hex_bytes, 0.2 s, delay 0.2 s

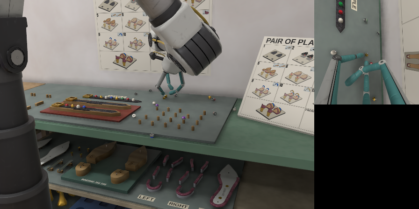R 30 317 1194, -14 79 59, 76 -30 58, 40, tips 0 -18 200, -38 -22 123, -15 8 200. Base. Camera 361, -1 30 95, 100 3 0

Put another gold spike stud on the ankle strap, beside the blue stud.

8158098387E47F482EC67800800800800800800800800800800800800
